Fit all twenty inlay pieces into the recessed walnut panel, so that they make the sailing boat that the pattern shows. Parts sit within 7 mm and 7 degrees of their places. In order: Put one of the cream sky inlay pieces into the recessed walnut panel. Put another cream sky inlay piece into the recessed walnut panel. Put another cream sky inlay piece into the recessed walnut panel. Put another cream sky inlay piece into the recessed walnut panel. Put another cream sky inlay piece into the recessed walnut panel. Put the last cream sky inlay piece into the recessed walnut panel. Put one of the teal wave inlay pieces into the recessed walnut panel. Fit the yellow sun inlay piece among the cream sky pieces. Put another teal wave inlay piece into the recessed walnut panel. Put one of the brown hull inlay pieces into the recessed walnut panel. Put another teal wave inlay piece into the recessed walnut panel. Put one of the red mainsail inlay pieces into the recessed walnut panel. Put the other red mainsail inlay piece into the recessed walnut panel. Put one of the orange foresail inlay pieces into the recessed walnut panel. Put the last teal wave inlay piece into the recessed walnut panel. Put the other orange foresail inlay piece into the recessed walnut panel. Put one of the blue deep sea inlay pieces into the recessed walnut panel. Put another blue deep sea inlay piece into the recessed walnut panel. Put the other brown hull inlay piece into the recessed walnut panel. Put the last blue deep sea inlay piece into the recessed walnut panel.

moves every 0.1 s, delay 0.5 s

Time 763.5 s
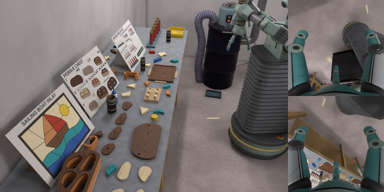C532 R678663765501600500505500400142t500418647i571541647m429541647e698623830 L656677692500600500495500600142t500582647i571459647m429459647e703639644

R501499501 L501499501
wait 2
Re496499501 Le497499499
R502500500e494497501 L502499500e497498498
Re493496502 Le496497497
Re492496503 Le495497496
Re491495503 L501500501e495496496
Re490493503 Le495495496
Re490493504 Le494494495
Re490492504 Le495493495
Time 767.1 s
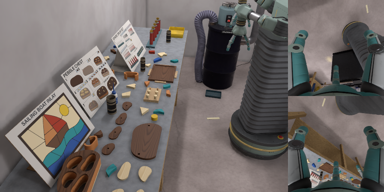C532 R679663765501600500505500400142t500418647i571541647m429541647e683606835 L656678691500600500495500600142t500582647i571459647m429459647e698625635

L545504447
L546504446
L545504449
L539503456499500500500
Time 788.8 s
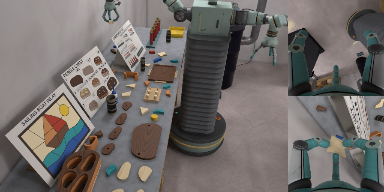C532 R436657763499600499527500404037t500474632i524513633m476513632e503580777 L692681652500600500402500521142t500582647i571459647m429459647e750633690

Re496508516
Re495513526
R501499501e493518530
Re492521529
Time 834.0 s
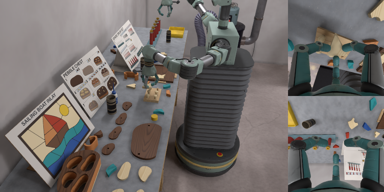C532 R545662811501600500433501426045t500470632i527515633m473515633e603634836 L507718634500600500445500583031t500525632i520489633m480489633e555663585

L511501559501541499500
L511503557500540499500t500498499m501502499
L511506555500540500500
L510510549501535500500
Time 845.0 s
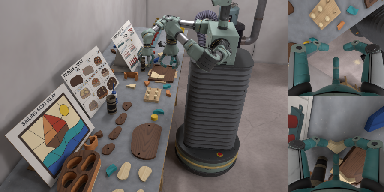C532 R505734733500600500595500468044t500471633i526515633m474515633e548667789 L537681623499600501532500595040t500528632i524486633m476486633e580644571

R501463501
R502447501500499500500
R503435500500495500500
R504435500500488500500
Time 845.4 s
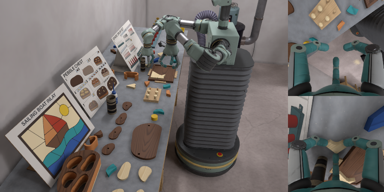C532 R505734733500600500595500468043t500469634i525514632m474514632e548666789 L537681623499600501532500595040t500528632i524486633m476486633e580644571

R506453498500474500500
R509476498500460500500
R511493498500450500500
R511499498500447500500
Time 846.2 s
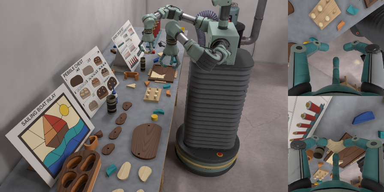C532 R507705732500600500600500503043t500468634i525513632m474514632e550646788 L537681622499600501532500595040t500528632i524486633m476486633e580644571

R511500498500447500500e501499501
R511501498500447500500e501499501
R511504498500447500500e500501500
R512505497500447500500
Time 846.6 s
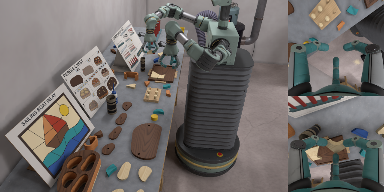C532 R511705731500600500577500564043t500468634i525513632m474514632e552643789 L537681623500600500532500595040t500528632i524486633m476486633e580644571

R512506497500447500500
R512506497500447500500
R511506498500447500500
R511507498500447500500
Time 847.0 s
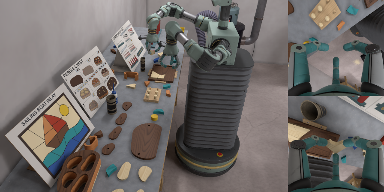C532 R515706730499600500513500599043t500468634i525513632m474514632e552642790 L537681623500600501532500595040t500528632i524486633m476486633e579644571

R511507498500447500500
R511510497500447500500
R511521497500450500500
R510533498500455500500
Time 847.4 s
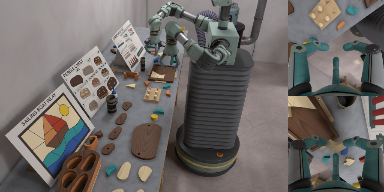C532 R518709728500600500456500590043t500468634i525513632m474514632e553642790 L537681623500600501532500595040t500528632i524486633m476486633e580644571

R509538499500463500500
R507534499500471500500
R505525499500480500500
R503516500500487500500
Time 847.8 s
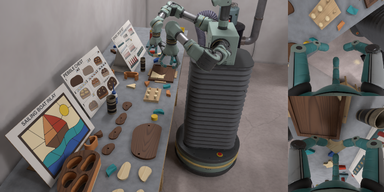C532 R522713727500600499407500537043t500468634i525513632m474514632e552642790 L537681623499600501532500595040t500528632i524486633m476486633e579644571

R502507501
R502502501
hold
R501499501500500500500
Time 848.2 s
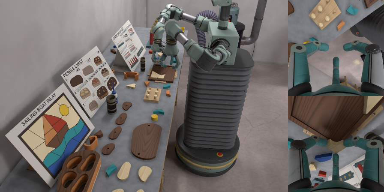C532 R524726726500600500400500498043t500468634i525513632m474514632e550649790 L537681623500600500532500595040t500528632i524486633m476486633e579644571

hold
hold
R501500500502499500500
R501501499503498499500
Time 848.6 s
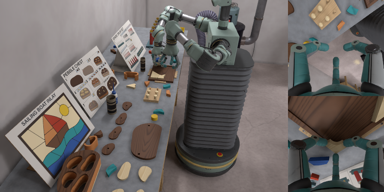C532 R524728726501600500400501492043t500468634i525513632m474514632e550650789 L537681623499600501532500595040t500528632i524486633m476486633e579644571

R501502498503498499500
R501503499
R502504500501500500500
R502505501
R501504502
R500503503
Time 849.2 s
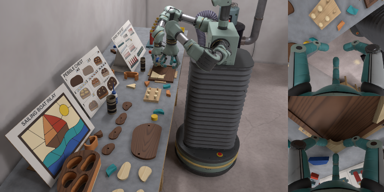C532 R524729726501600502400502491043t500468634i525513632m474514632e549650787 L537681623500600500532500595040t500528632i524486633m476486633e579644571

hold
R501501502
R501500501
hold
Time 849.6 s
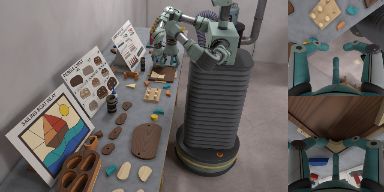C532 R525731726502600503400502491043t500468634i525513632m474514632e549651786 L537681623500600500532500595040t500528632i524486633m476486633e579644571

hold
Ri499500500m501500500
Ri499500500m501500500
Rt500499501i501501500m499501500
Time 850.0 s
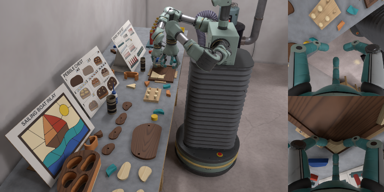C532 R524732726502600503400502491043t500468634i525514632m474514632e549651787 L537681623500600500532500595040t500528632i524486633m476486633e579644571

Rt500496504i503502501m497502502
hold
Rt500500499i504502503m497502503
hold
Rt500501498i502502502
R501497501
R501494501
R501491501t500499501
R501489501
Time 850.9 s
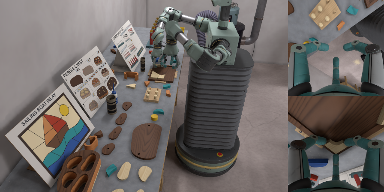C532 R524732726502600503400502491051t500467635i530516635m471517635e549651787 L537681623500600500532500595040t500528632i524486633m476486633e579644571

R502490501
hold
hold
R501498501
hold
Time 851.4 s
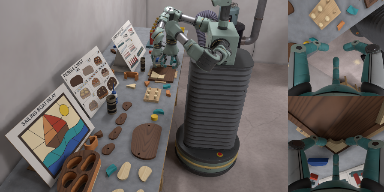C532 R524730726501600503400502491052t500466636i530517636m471517635e549650787 L537681623500600500532500595040t500528632i524486633m476486633e579644571

hold
R502492503500501500500t500498502i502501503m498502503 L496503504500498500500t500499500
R503485508500503500500 L489509508500495500500
R505480523500510501500m498501502 L475519516500490500500
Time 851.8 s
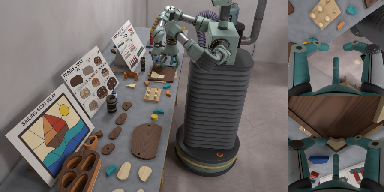C532 R524728726502600503400502491052t500466636i530517636m471517635e549649787 L537681623500600501532500595040t500528632i524486633m476486633e579644571

R508482540500517501500 L463528522500486500500
R511488557499524501500 L454536528500483500500
R513494566499528501500 L449540531500481500500
R515498570499530501500 L446542533500480501500
R515498570499530501500 L445543532500479501500
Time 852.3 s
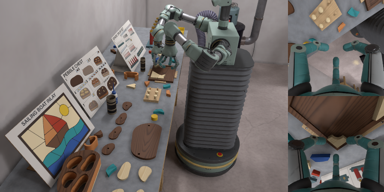C532 R525724729501600504400502495057t500464638i532518638m469518638e551646790 L533684625500600501526500597039t500527632i524486633m476486633e576645573

R515499568498530501500 L445543531500479501500
R514501565499529501500 L446543531500479501500
R512506556499524500500 L446542531500480501500
R510510544500519500500 L449540529500481502500
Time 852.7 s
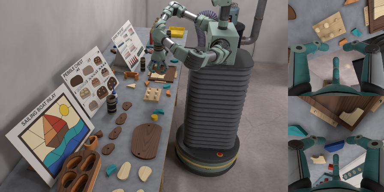C532 R529721751501600502404500527057t500464638i532518638m468518638e562645809 L515698635501600500504500600039t500527632i524486633m476486633e561649583

R507511530500513500500 L455535525500484502500
R505508518501508500500 L464528520500487502500
R503503508501504500500 L475519513500490501500
L484511508500494501500
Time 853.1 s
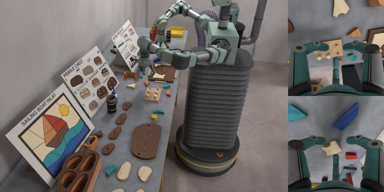C532 R533722774500600500419500559057t500464638i532518638m468518638e578648827 L495714646501600500478500598039t500527632i524486633m476486633e546657598

R502499500 L492504504500497501500
L498501501
hold
hold
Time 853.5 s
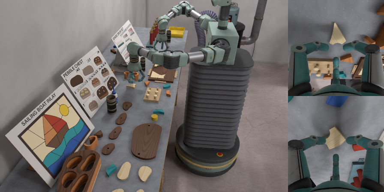C532 R535726783500600500428500569057t500464638i532518638m468518638e584651832 L481726655501600500461500592039t500527632i524486633m476486633e537664612

hold
hold
R500499498 L501498498
hold
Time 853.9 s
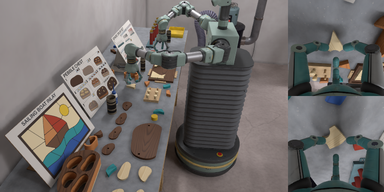C532 R535726783500600500428500569057t500464638i532518638m468518638e584651832 L478727656500600500459500591039t500527632i524486633m476486633e536665614

hold
hold
L501499500
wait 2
L501502499
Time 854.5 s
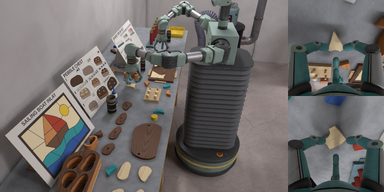C532 R535726783500600500428500569057t500464638i532518638m468518638e584651831 L478727655500600500459500591039t500527632i524486633m476486633e536665614

L502504499
L502508499
L502510499
L501511499
L501511500
L501509500
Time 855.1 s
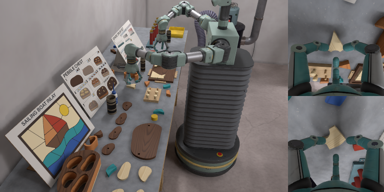C532 R535726783500600500428500569057t500464638i532518638m468518638e584651831 L478728655500600500459500591039t500527632i524486633m476486633e536666614

L501506500
hold
hold
hold
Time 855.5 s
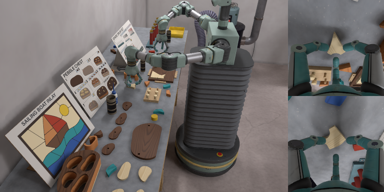C532 R535726783500600500428500569057t500464638i532518638m468518638e584651831 L478732655500600500459500591039t500527632i524486633m476486633e536668614

Lt500496500i496502500m504502500
Lt500495500
Li496503500m504502500
Lt500497500i496503500m504503500
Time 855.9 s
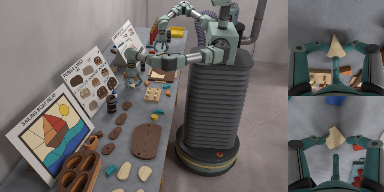C532 R535726783500600500428500569057t500464638i532518638m468518638e584651831 L478734655500600500459500591039t500527632i524486633m476486633e536669614

Lt500497500i496503500m504503500
Lt500501500i498501499m502501499
L502498500t500500498i497502497m503502497
L502492500
L503482501500499500500t500499499m502501498
L510467506500496501500i498501499m502501499
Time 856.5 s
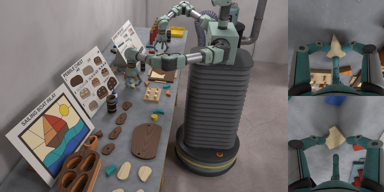C532 R535726783500600500428500569057t500464638i532518638m468518638e584651831 L478734655500600500459500591030t500523633i520489633m480488633e536669614

L520457514500491500500e502481498
L534457526500485500500
L544464536500480500500
L549472544500476500500
